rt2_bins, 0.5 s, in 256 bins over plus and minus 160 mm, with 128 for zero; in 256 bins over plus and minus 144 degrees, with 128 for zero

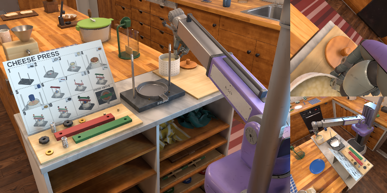R 811 -167 86, -4 38 -93, 10 -92 -38, 0, tips 14 41 122, 23 52 120, 6 53 123, -8 28 68, -17 30 59. Camera -383 698 698, 76 -42 -50, -50 -87 -3

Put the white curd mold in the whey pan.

0 128 128 148 133 129 129 255 128 128 128 128 128 128 128 128 128 128 128 126 128 129 126
